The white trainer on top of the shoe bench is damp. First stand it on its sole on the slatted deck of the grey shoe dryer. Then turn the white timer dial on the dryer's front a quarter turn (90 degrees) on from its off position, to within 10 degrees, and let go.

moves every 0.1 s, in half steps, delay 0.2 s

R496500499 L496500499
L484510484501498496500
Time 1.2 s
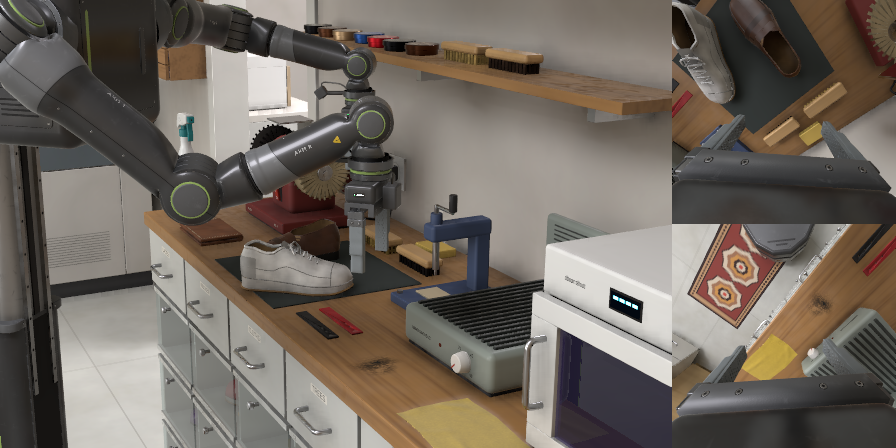C515 R513621633500600500533500594110e444593633 L511621809500600500533500595110e439548816

L464524458501494490500
L448532440503492486500
L439536431501492484500
L435536429498492482500
L435534431496494482500
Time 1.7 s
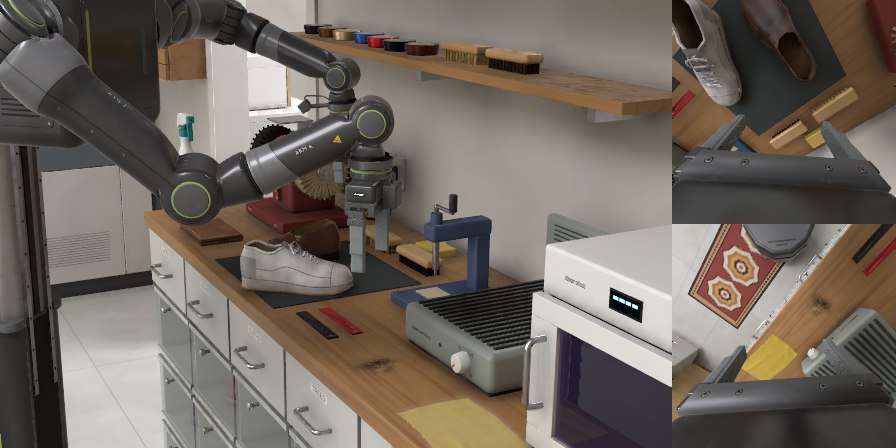C515 R512621633500600500533500595110e444593633 L501628798509600502527496596110e433542819

L431530435496494482500
R498502499 L427528435494492481500
L425524434493492478500
L423518436491492478500
L421516440489492477500
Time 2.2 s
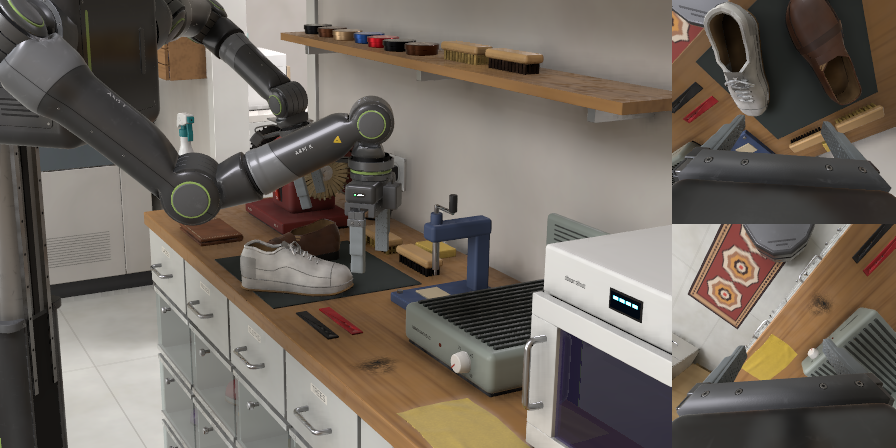C515 R513621633500600500533500595110e444593633 L482636779528596499520496598110e419546820

L422516444489492475500
L429520453493490477500
L438526464497490478500
L457522477499494485500
hold
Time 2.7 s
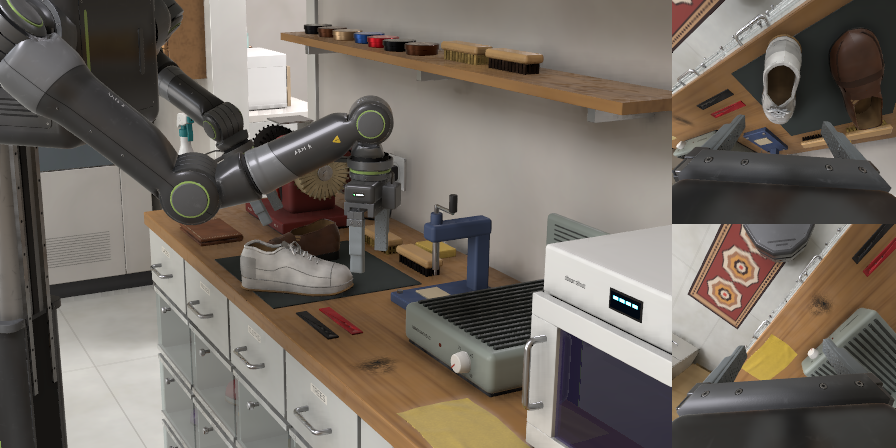C515 R512621633500600500533500595110e444593633 L463641766549587495510500599110e381567809

hold
L502504501
L498504499498500499488
L503518497
L518544496500502500500
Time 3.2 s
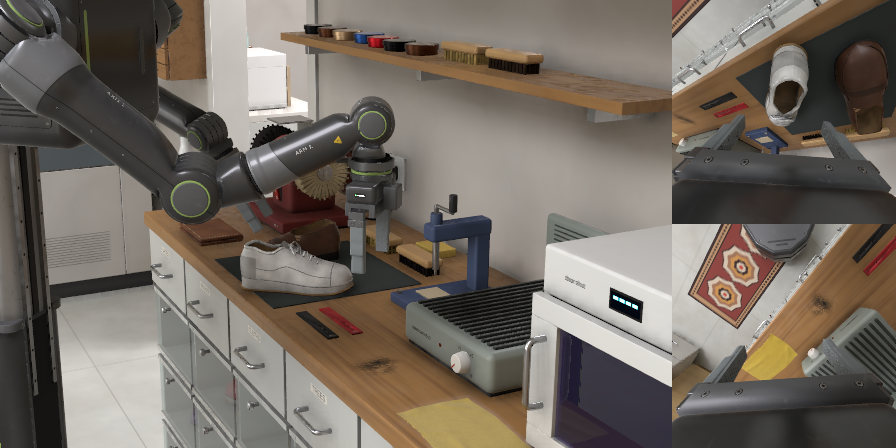C515 R513621633500600500533500595110e444592633 L461642765551586495510500600110e376569805

L531564496500504500500
L537572496500504500500
L537568498500504500500
L532560498500504500500
L524548498
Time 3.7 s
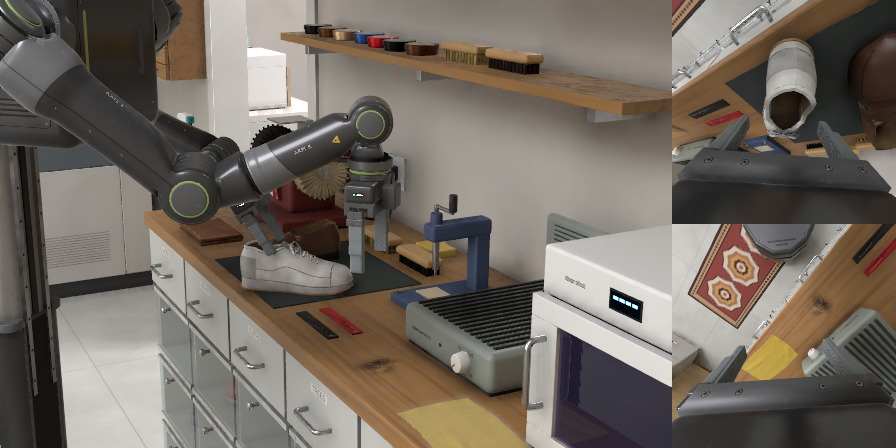C515 R512621633500600500533500595110e444593633 L469657764551586493512500599098e377583797

L518538498500502500500
L510526497
hold
hold
L498500499
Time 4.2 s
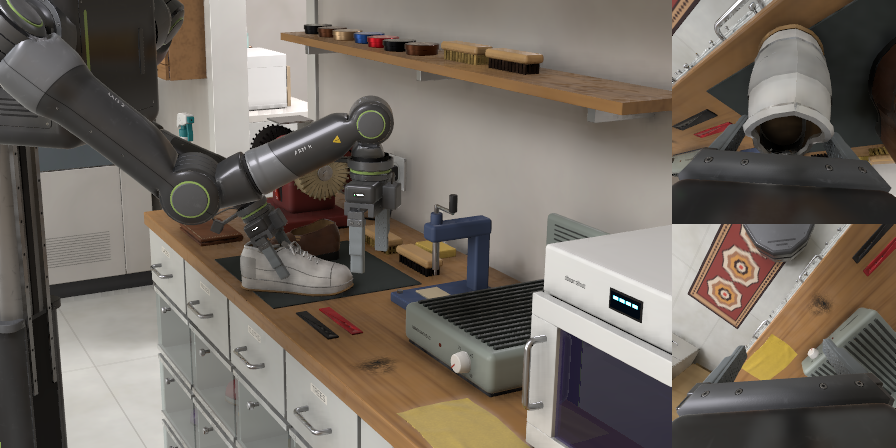C515 R513621633500600500533500595110e444593633 L474668764551586492514500599098e382594790

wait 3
L496502499
hold
hold
L498500499500500500460
L498500499500500500460
L498500499500500500460
hold
L498502499500500500460
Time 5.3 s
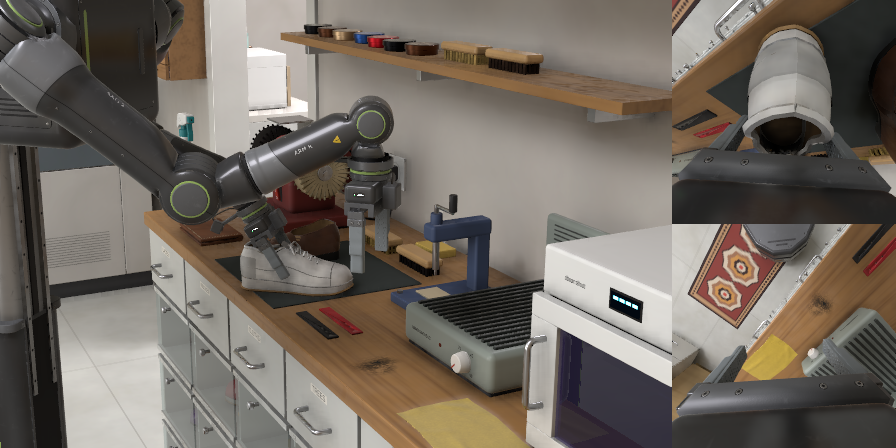C515 R513621633500600500533500595110e444593633 L474668764551586492514500599098e382594790

L497502497500500500460
L498502499500500500490
L504486489500498500490
L513460473500496500490
L529444453498492499500
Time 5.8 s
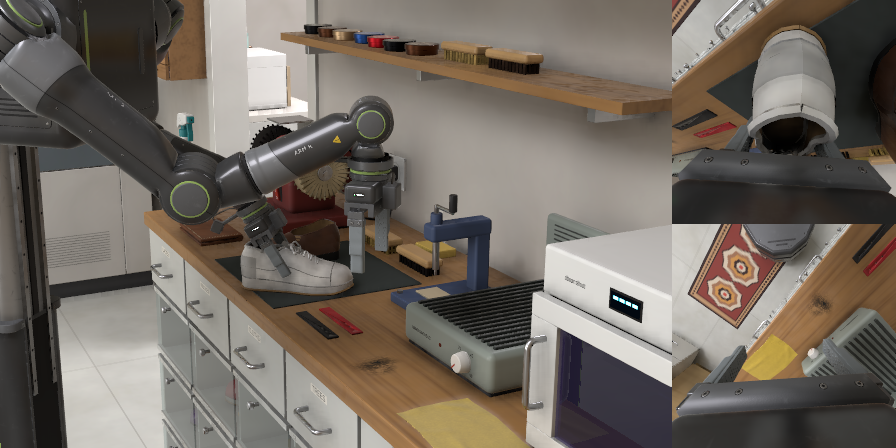C515 R513621633500600500533500595110e444593633 L474667764551586492514500599072e382594790

L541444436498488499500
L551450424501488498500
L553458423501488496500
L554464421501490496500
L555468419501492498500
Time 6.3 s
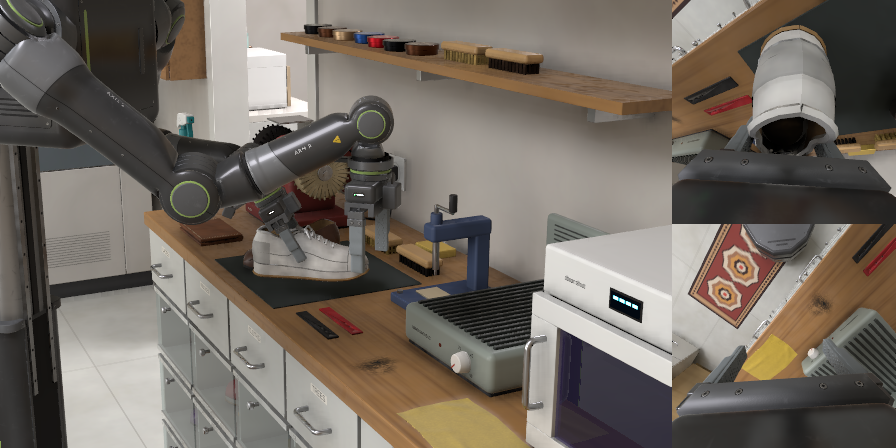C515 R513621633500600500533500595110e444593633 L484655750550586496506501600072e389604782

L554470417499494497500
L552470414499494497500
L552470414
L554472417498498499500
L555474417498496499500
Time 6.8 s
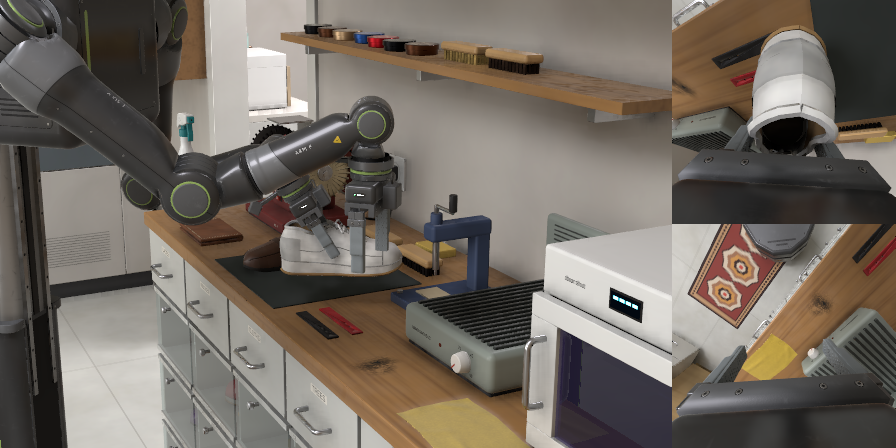C515 R513621633500600500533500595110e444593633 L500646728552586501497501600072e405620753

L559474421500494500500
L564474424501492498500
L568476430501490498500
L574482436501488498500
L581488441499484497500
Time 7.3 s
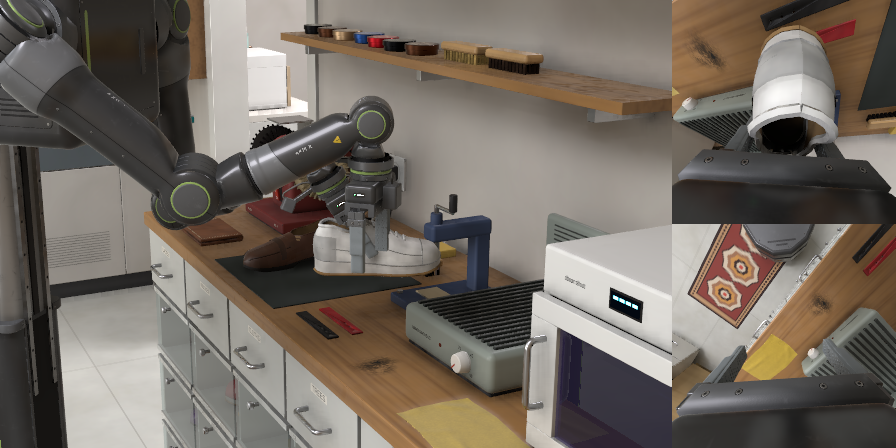C515 R513621633500600500533500595110e444593633 L517639706551586503492501600072e425622726

L584492446499482497500
L584496450499482496500
L584502450499482496500
L584508450499482497500
L578514450498484499500
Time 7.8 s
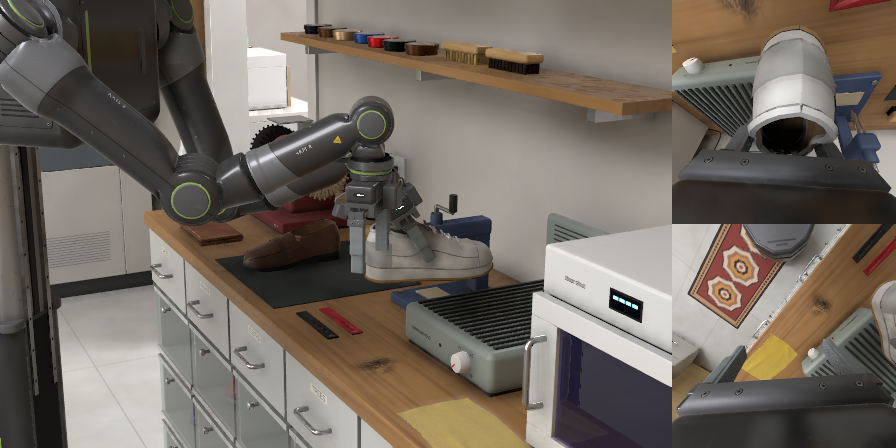C515 R513621633500600500533500595110e444593633 L540636690551586512477501597072e449614713

L567518451500488500500
L543512466500492500500
L515502488
hold
L495498503
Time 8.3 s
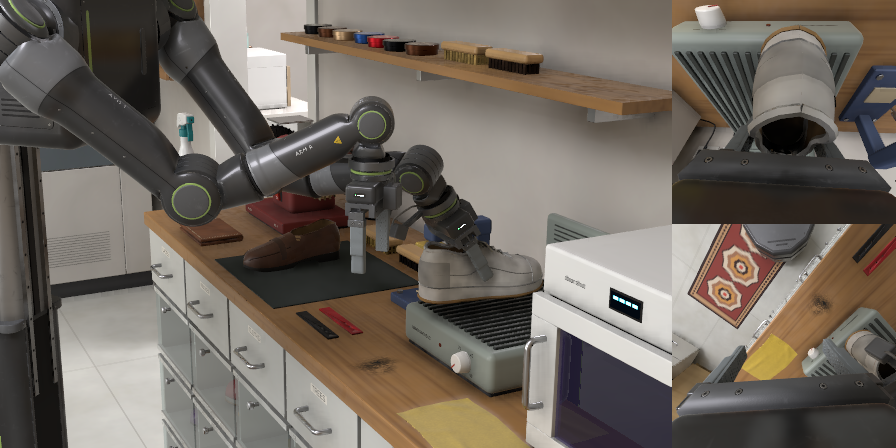C515 R513621633500600500533500594110e444593633 L561640677548586519464500593072e470599703

hold
hold
L515506507
L537512517
L545518522
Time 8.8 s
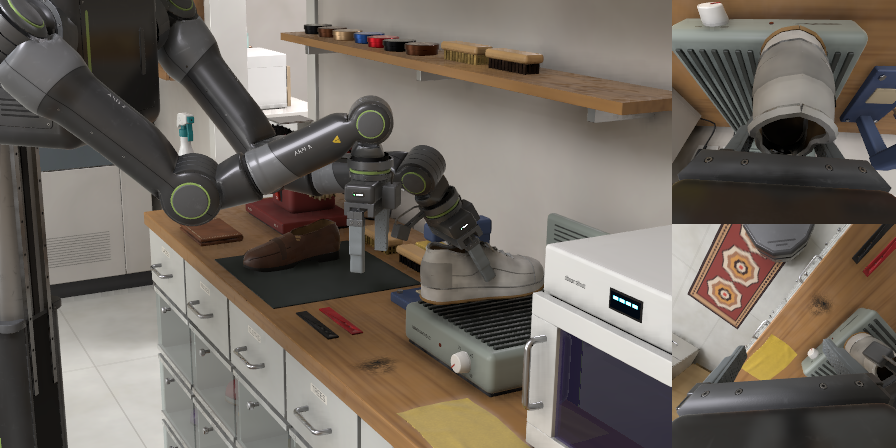C515 R513621633500600500533500595110e443593634 L561640677548586518464501593072e470599704

L542522520
L526522515
L512520508
L501516503
hold
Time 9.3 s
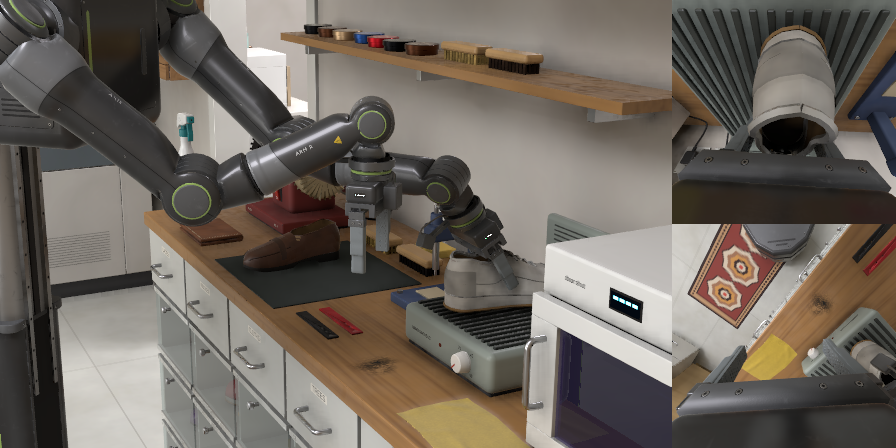C515 R513621633500600500533500594110e443593633 L572646682548586518464501593072e480590705

hold
hold
L496502501500500500517
L496504501
hold
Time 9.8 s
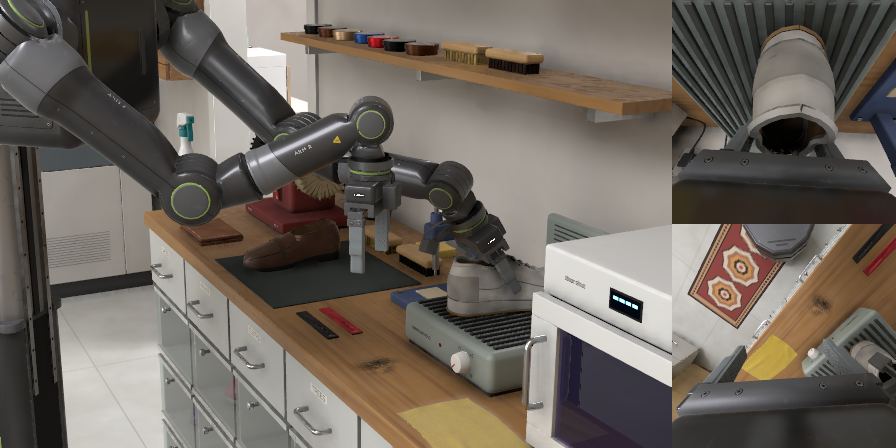C515 R513621633500600500533500595110e444593633 L573648682548586518464501593072e481589705

hold
hold
R508494494504494495500 L490474499
R526482486509484486500 L479436495
R536476482511476480500 L470410494498502499500
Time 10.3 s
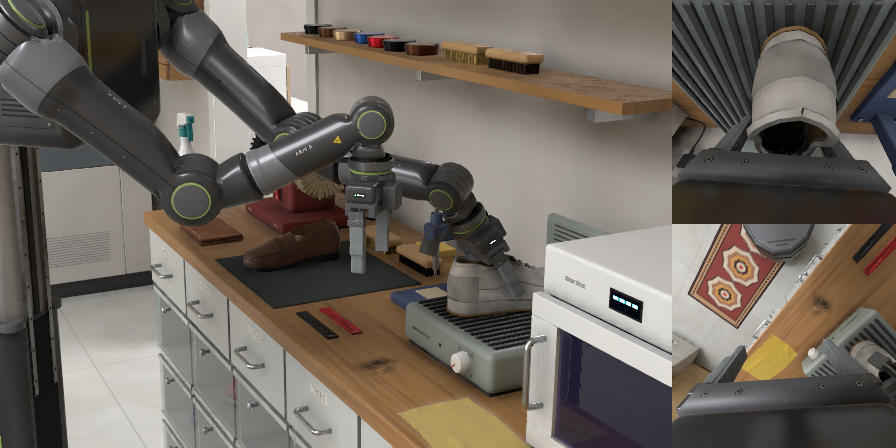C515 R514621632501600501531499595110e444593632 L573647682548586518464501593089e480590705

R537474483510476478500 L465400497495504496500
R536476487510476478500 L461400504492506493500
R534478493508476477500 L457402515487508489500
R532478498506478477500 L455404521484510486500
R529478501503480473500 L454404523482512485500
